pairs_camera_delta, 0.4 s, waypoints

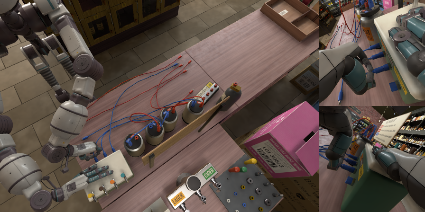R -356 396 983, 38 18 91, 84 -48 -26, 32, tips 64 131 91, 38 177 120, 7 190 126. L -383 296 1061, 8 56 82, -79 54 -30, 0, tips 22 -47 134, 27 -66 137, 9 -55 86. Base. Camera 1184, 4 -40 -91

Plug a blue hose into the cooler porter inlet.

R: position x=-2 y=+15 z=+30 rotation rx=-1.5 ry=+0.5 rz=-0.6 grip=-15 thumb thumb_x=+6 thumb_y=-2 thumb_z=+1 index index_x=-1 index_y=-3 index_z=+4 middle middle_x=+0 middle_y=-9 middle_z=+10 | L: position x=+10 y=+17 z=-2 rotation rx=+0.2 ry=-0.1 rz=+0.0 thumb thumb_x=+3 thumb_y=-6 thumb_z=-3 index index_x=+2 index_y=+7 index_z=-5 middle middle_x=+0 middle_y=+0 middle_z=+1 | base forward=+0 left=+0 turn_left=+0.0
